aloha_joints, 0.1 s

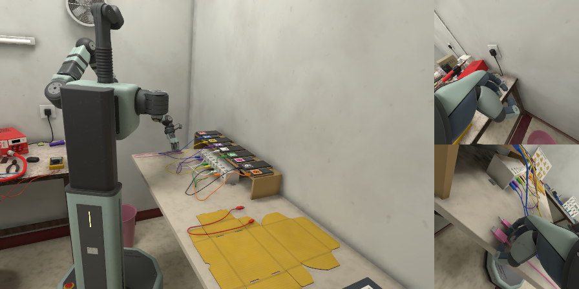R joints 89 -13 5 46 62 -68 115, 490 -227 1, 5 -11 -99, -88 -47 1, 14, tips 14 21 91, 15 58 92, 5 36 62, -8 34 55. L joints 138 -1 22 114 57 -2 101, 525 257 204, 50 0 -87, 0 -100 0, 11, tips 15 -23 90, 15 -56 92, 5 -37 62, -9 -34 55. Torso joints 752. Base. Camera -1136 -533 647, 94 3 -33, 6 -100 8
[2.402, -0.023, 0.380, 1.987, 0.988, -0.038, 1.757, 0.14, 0.015, -0.023, 0.090, 0.015, -0.056, 0.092, 0.005, -0.037, 0.062, -0.009, -0.034, 0.055, 1.545, -0.220, 0.087, 0.798, 1.082, -1.186, 2.000, 0.17, 0.014, 0.021, 0.091, 0.015, 0.058, 0.092, 0.005, 0.036, 0.062, -0.008, 0.034, 0.055, 0.752, 0.000, 0.000, 0.000]

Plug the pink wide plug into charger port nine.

[2.402, -0.023, 0.380, 1.985, 0.988, -0.039, 1.756, 0.14, 0.015, -0.023, 0.090, 0.015, -0.056, 0.092, 0.005, -0.037, 0.063, -0.009, -0.034, 0.055, 1.528, -0.232, 0.058, 0.769, 1.063, -1.212, 2.008, 0.17, 0.014, 0.021, 0.091, 0.015, 0.058, 0.092, 0.005, 0.036, 0.062, -0.008, 0.034, 0.055, 0.752, 0.000, 0.000, 0.000]
